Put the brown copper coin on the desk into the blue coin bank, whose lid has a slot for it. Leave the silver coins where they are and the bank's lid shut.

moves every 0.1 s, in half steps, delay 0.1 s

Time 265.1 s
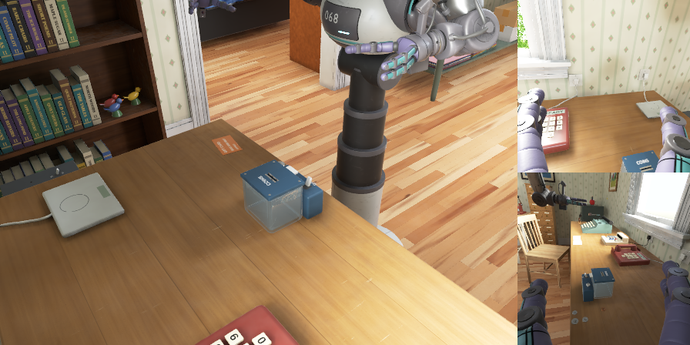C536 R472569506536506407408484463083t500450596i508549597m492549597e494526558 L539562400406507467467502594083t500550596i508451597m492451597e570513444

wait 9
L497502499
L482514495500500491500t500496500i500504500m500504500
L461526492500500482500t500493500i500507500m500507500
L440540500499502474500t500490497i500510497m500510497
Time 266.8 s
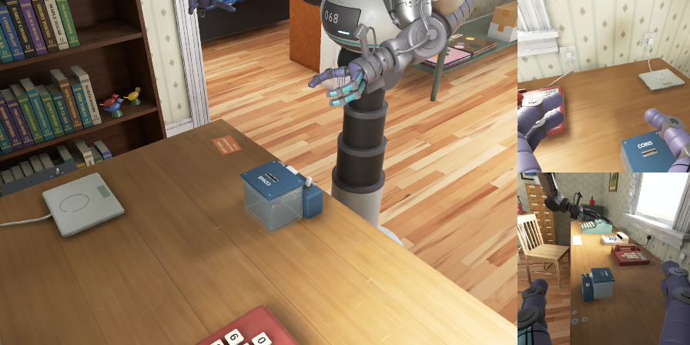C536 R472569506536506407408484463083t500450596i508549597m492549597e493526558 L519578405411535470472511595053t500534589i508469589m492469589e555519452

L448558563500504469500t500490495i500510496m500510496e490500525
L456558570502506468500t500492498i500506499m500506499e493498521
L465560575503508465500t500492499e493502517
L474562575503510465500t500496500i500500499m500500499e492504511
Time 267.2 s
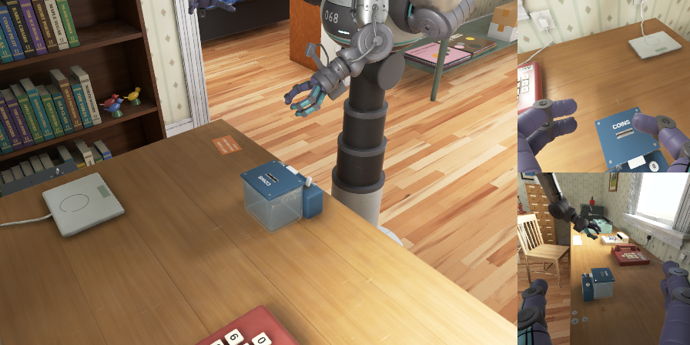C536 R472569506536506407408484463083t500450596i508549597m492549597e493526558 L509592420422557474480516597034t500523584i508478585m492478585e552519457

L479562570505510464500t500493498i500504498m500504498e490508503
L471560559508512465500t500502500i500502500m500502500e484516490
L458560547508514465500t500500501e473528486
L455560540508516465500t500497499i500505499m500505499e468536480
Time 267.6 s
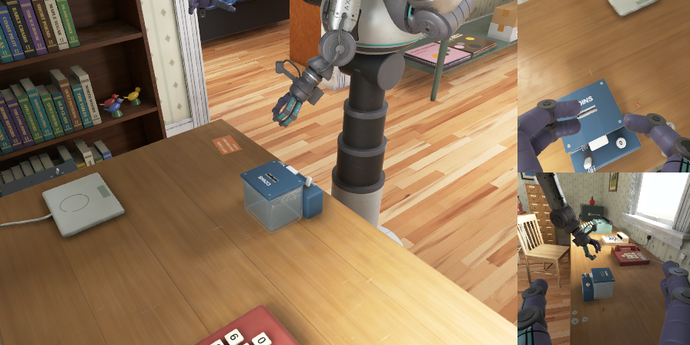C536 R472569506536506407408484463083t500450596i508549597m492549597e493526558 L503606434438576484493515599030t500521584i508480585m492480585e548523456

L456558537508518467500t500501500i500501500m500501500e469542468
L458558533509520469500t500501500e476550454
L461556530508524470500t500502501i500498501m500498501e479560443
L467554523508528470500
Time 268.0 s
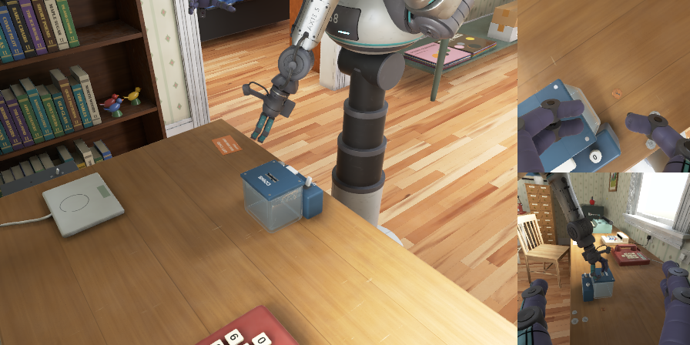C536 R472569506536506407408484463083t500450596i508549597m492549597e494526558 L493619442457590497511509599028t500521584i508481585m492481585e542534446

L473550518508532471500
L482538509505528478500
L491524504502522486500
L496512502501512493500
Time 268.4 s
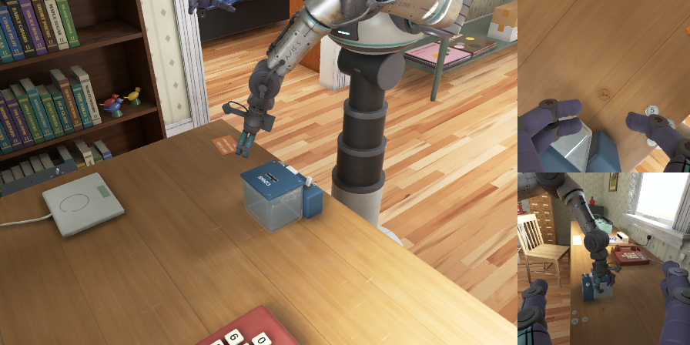C536 R472569506536506407408484463083t500450596i508549597m492549597e493526558 L489627445473596508532501595029t500521584i508480585m492480585e541547437

L498504501501504497500
hold
hold
L502500499
R500510500e500510500 L502510499e500510500
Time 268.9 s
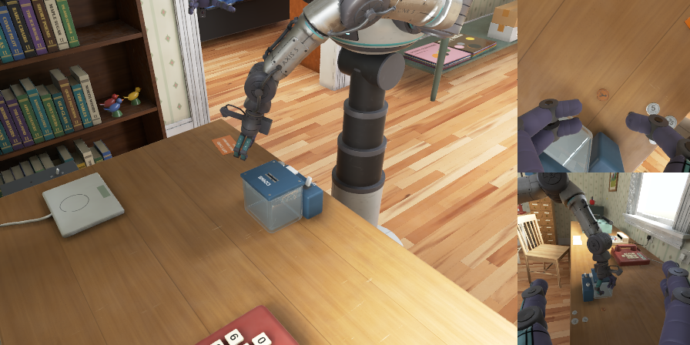C536 R472569506536506407408484463083t500450596i508549597m492549597e493526558 L489628445474596509534500594029t500521584i508480585m492480585e540549436

R500524500e500526500 L500524500e500524500
R500534500e502534499 L500534500e500534500
R502532499e502534499 L500532500e502532499
R503520501e503522501 L500520500e502520499
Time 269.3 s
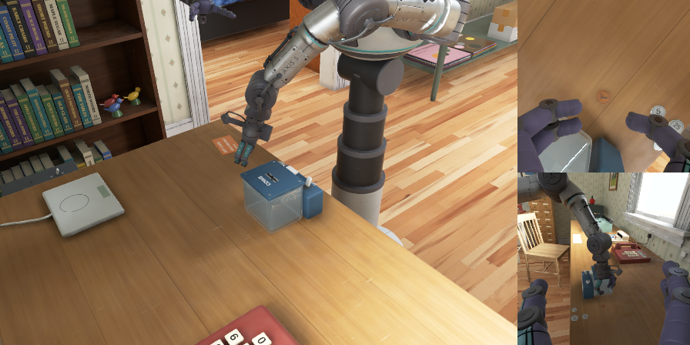C536 R472575506536506407408484463083t500450596i508549597m492549597e493532557 L489634445474596509534500594029t500521584i508480585m492480585e540555436

hold
R500500500
hold
hold
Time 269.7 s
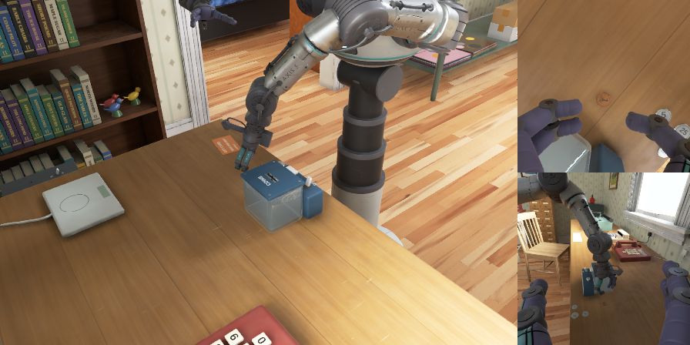C536 R472576506536506407408484463083t500450596i508549597m492549597e494533557 L489635445474596509534500594029t500521584i508480585m492480585e540556436

hold
L503512501497500493500
L503526501494500483500
L500534500491500478500
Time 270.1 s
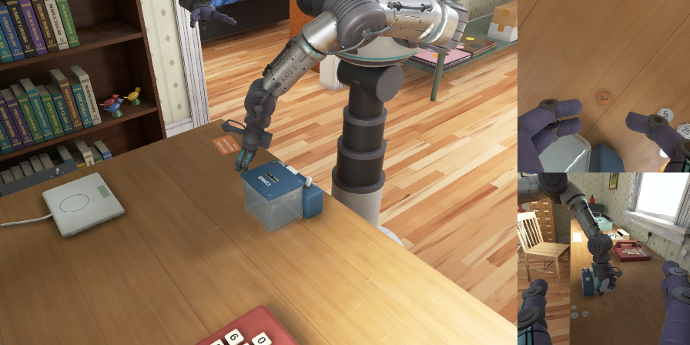C536 R472576506536506407408484463083t500450596i508549597m492549597e494533558 L489638445480598507534500594029t500521584i508480585m492480585e539559438

L502540499490500476500
L503542501491500478500
L503542501494500483500
L501538502497500488500
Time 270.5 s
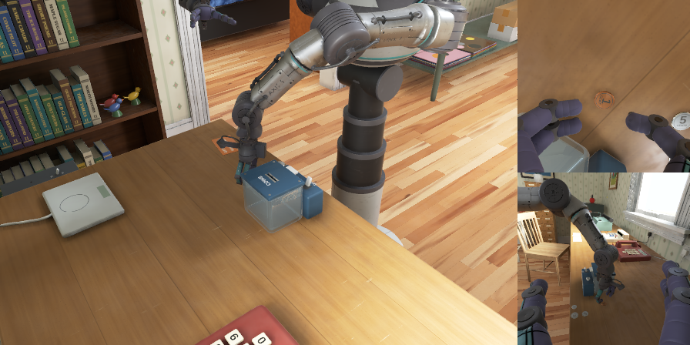C536 R472576506536506407408484463083t500450596i508549597m492549597e494533558 L490647445496600501534500594029t500521584i508480585m492480585e534569443

L500532500497500493500
L500520500
L500512500
hold
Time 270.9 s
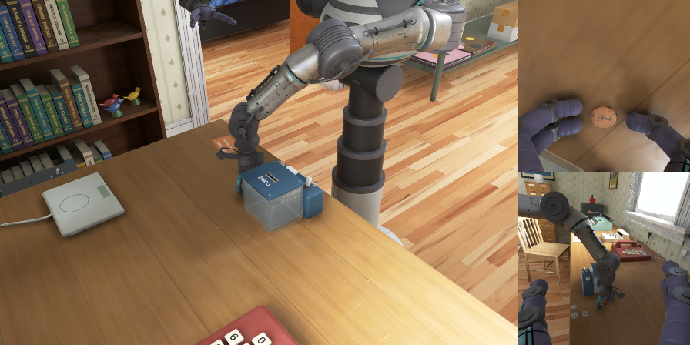C536 R472576506536506407408484463083t500450596i508549597m492549597e494533557 L490652445500600500534500594029t500521584i508480585m492480585e533574445

hold
hold
Lt500495500i500503500m500503500
Lt500494500i500505500m500505500
hold
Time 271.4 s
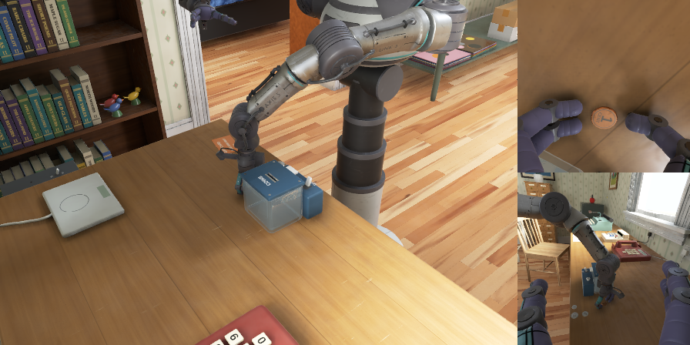C536 R472576506536506407408484463083t500450596i508549597m492549597e494533558 L490652445499600500534501594025t500518583i508482584m492482584e533574445

Li500505500m500505500
L503504501i500505501m500504501
Lt500499501m500504501
Lt500498501i500504501m500504501
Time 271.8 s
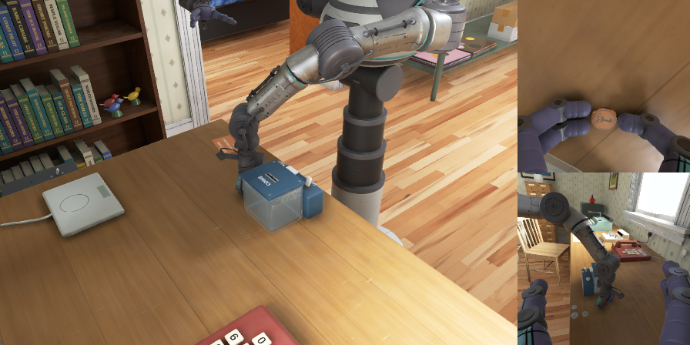C536 R472576506536506407408484463083t500450596i508549597m492549597e494533558 L490652445499600500534501594017t500515583i508487584m492487584e533574445

Lt500497501i500505501m500505501
Li500505500m500505500
Lt500501500i500505500m500500501
Lt500500499i500501500m500501500
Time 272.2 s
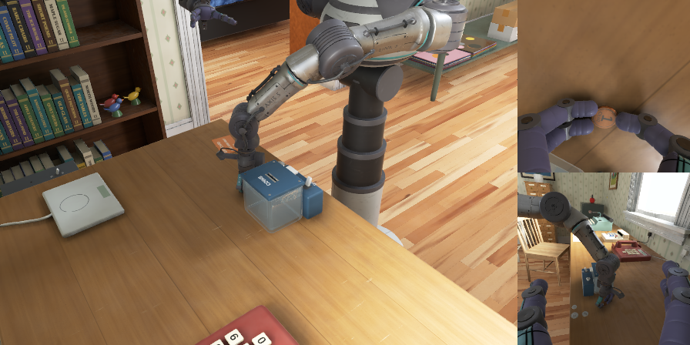C536 R472576506536506407408484463083t500450596i508549597m492549597e494533558 L490652445499600500534501594013t500514584i508491585m492489585e533574445

Lt500497499i500502499m500503499
L501504502t500496499i500502499m500503499
hold
Lt500496499i500503499m500504499
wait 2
L500494500
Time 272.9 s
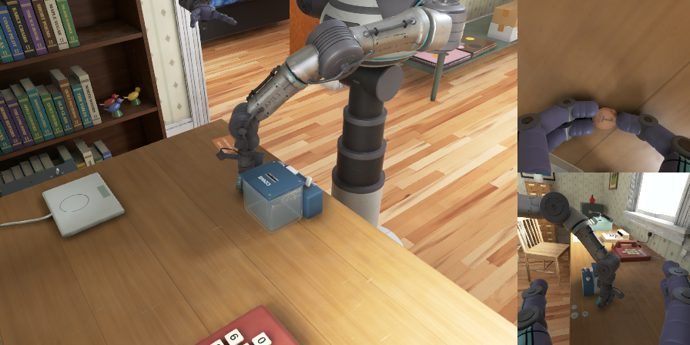C536 R472576506536506407408484463083t500450596i508549597m492549597e494533557 L490652444499600500534501594013t500514583i508491584m492489585e533574445

L501486502
L499474503501500502500
L498462505502500504500
L496450506504500509500
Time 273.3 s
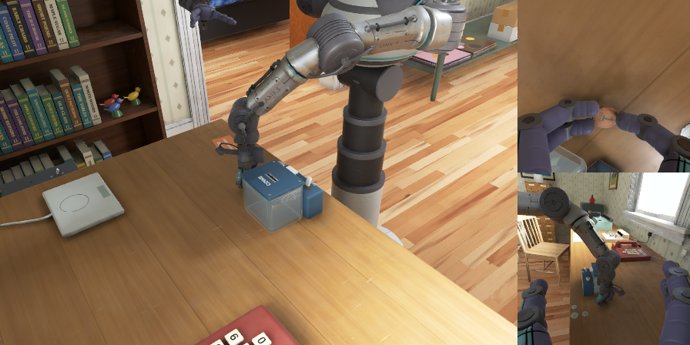C536 R472576506536506407408484463083t500450596i508549597m492549597e494533558 L490647445498600500534500594013t500514584i508491585m492489585e534569444

L495446507504500513500
L498466505504500509500
L499488503502500504500
L500498500
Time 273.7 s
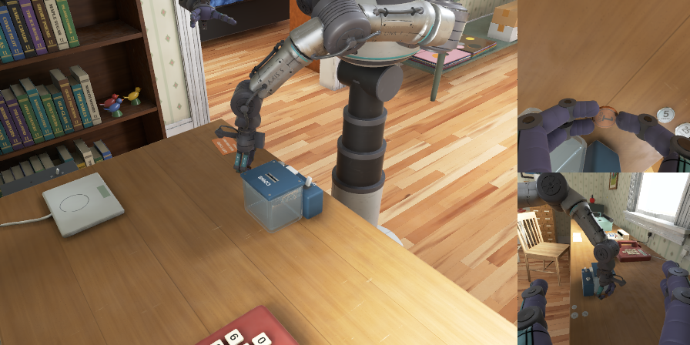C536 R472576506536506407408484463083t500450596i508549597m492549597e494533557 L489640446492600503534500594013t500514584i508491585m492489585e535562443

hold
L502496499501500502500
L502482499498496510500
L501468497495492518500
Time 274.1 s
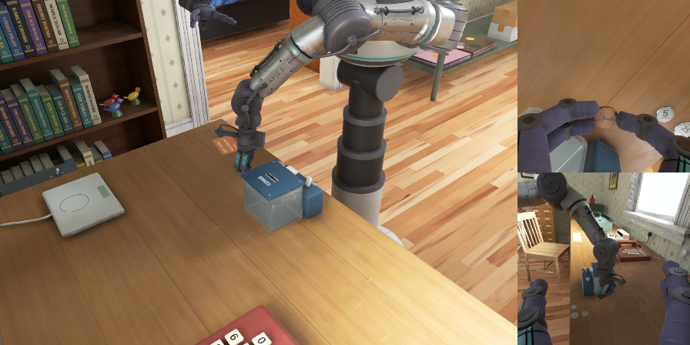C536 R472576506536506407408484463083t500450596i508549597m492549597e494533558 L489638446489599502533502594013t500514584i508491585m492489585e536559442

L505456496493488523500
L507452492493486528500
L508454489494484529500
L511458486494484529500
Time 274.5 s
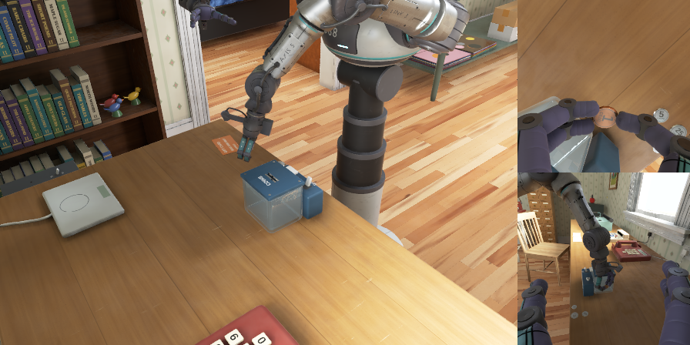C536 R472576506536506407408484463083t500450596i508549597m492549597e494533558 L490628444469595495522512597013t500514584i508491585m492489585e540546446

L514464482494486529500
L513468480494486529500
L514472478494484529500
L515474475492484530500
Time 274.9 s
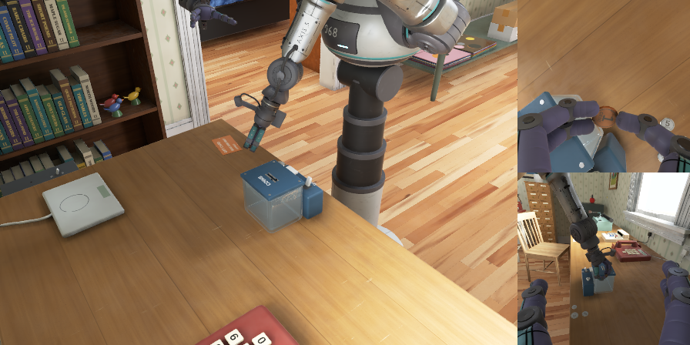C536 R472576506536506407408484463083t500450596i508549597m492549597e494533558 L492621440450586486507519598012t500514584i508491585m492489585e542538457

L515478475492486530500
L515484475492486530500e497500521
L516490472493484532500e496504502
L515492471492484530500e495508494
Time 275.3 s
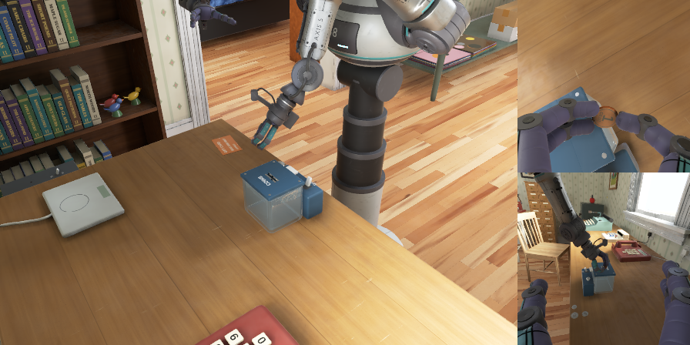C536 R472576506536506407408484463083t500450596i508549597m492549597e494533558 L495617434434571475490524596012t500514584i508491585m492489585e541537462

L516496472494486529500e493512486
L515500475494486529500e490518476
L515504475492484530500e491524467
L515508475492484530500e490530461
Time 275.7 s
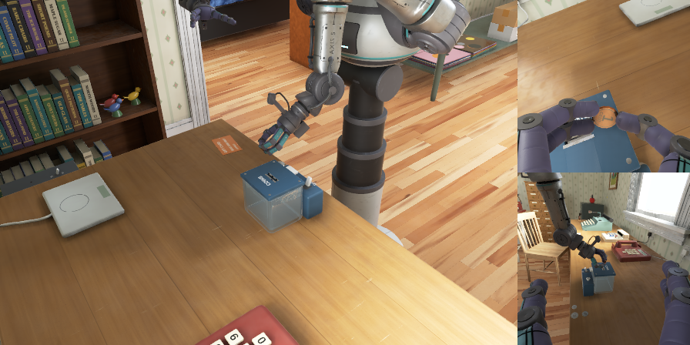C536 R472576506536506407408484463083t500450596i508549597m492549597e494533558 L498617428423553464474525593012t500514584i508491585m492489585e539541457

L513512476492484530500e489536454
L510514480492486530500e490544452
L509518482494486529500e493550450
L508520485494486529500e495554453
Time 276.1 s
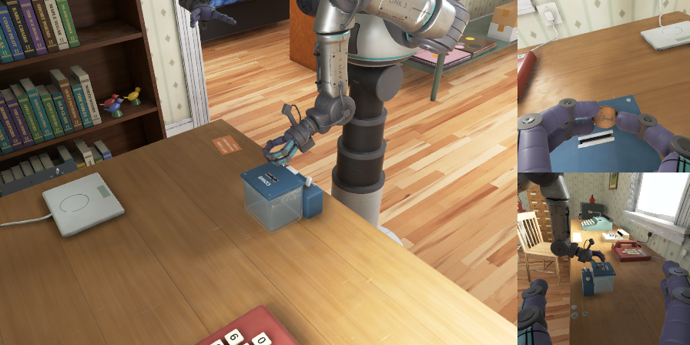C536 R472576506536506407408484463083t500450596i508549597m492549597e494533558 L501620423419533452458522588012t500514584i508491585m492489585e537550447

L506518488494488525500
L504514494495490518500
L504506498
hold
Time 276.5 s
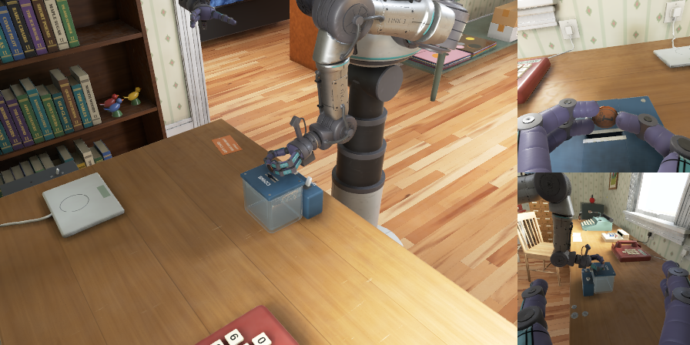C536 R472576506536506407408484463083t500450596i508549597m492549597e494533558 L502623421419521446449519584012t500514584i508491585m492489585e536558443

L500500500501500502500t500495497i500502500m500504498
hold
hold
L503504501
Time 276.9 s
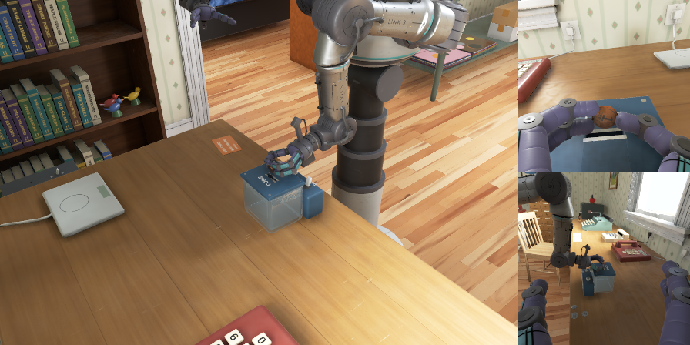C536 R472576506536506407408484463083t500450596i508549597m492549597e494533558 L502623421419520446449518584012t500514584i508491585m492489585e536558443

L503510501499500498500
L500510500
L499506498
hold
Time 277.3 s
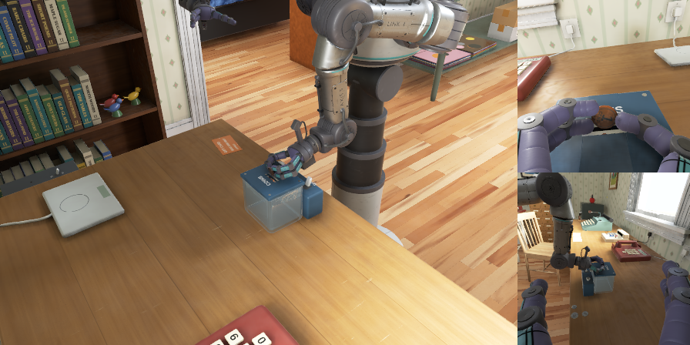C536 R472576506536506407408484463083t500450596i508549597m492549597e494533558 L502625421419521446449519584012t500514584i508491586m492489585e536560443

hold
L500500500
hold
L500500500
L497504499
L495506498
L497506499
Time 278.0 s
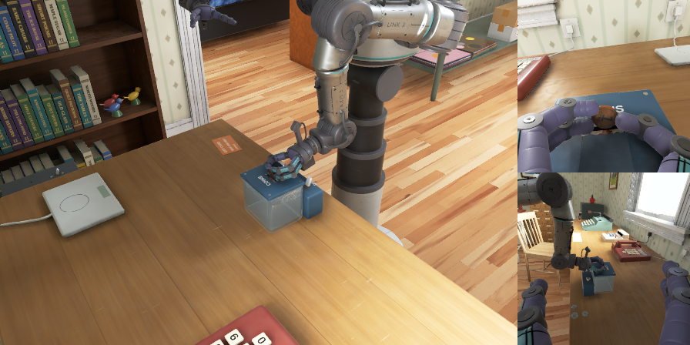C536 R472576506536506407408484463083t500450596i508549597m492549597e494533558 L502625421419521446449519584012t500514584i508491586m492489585e536561443

Lt500496498i500503498
L503502501
hold
Lt500498499i500502498m500503498
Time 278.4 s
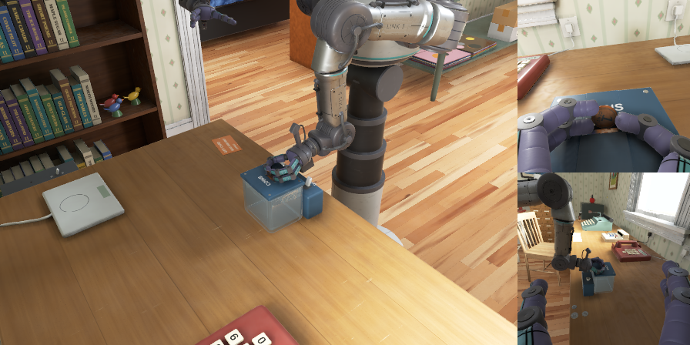C536 R472576506536506407408484463083t500450596i508549597m492549597e494533558 L501626421419521446449519584012t500514584i508491585m492489585e536562442

Lt500497499m500504498
hold
Lt500496498m500504498
hold
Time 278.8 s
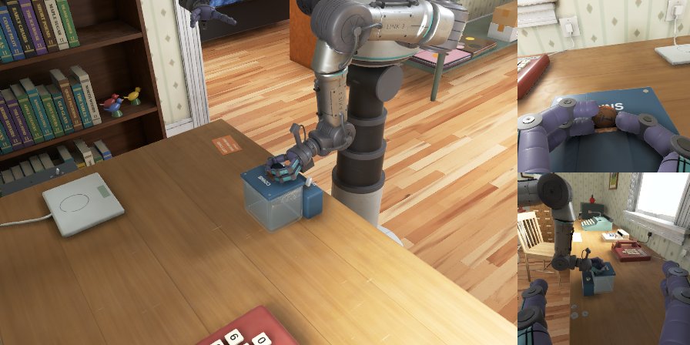C536 R472576506536506407408484463083t500450596i508549597m492549597e494533558 L502626421419521446449519584012t500514584i508491585m492489585e536562442

L503500501
L504500503
hold
hold
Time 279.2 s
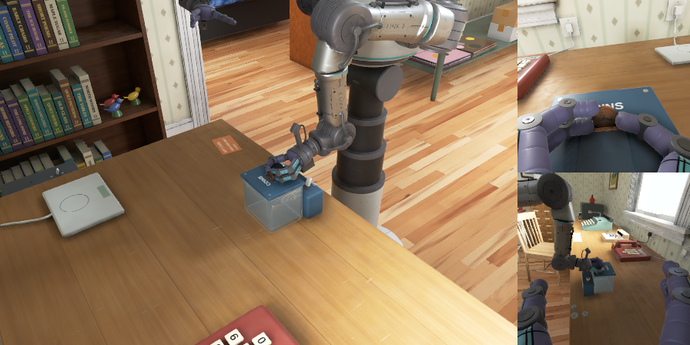C536 R472576506536506407408484463083t500450596i508549597m492549597e494533558 L502626421419521446449519584012t500514584i508491585m492489585e536562442

hold
hold
Lt500498499i500501499m500502499
Lt500501500i500501500m500501500
Li500499500m500499500
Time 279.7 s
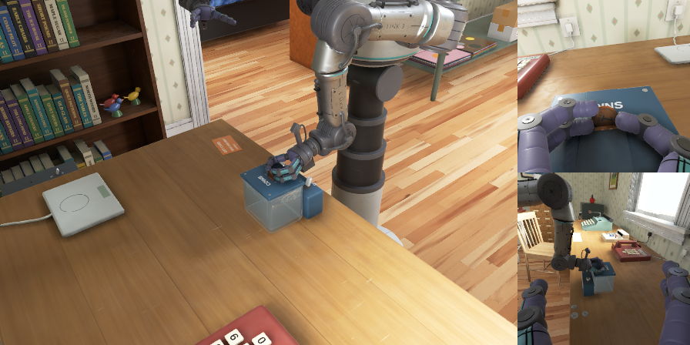C536 R472576506536506407408484463083t500450596i508549597m492549597e494533558 L502626421419521446449519584013t500514584i508491585m492489585e536562443

hold
Lt500502500i500498500m500498500
Lt500503500i500498500m500498500
Lt500505500i500496500m500496500
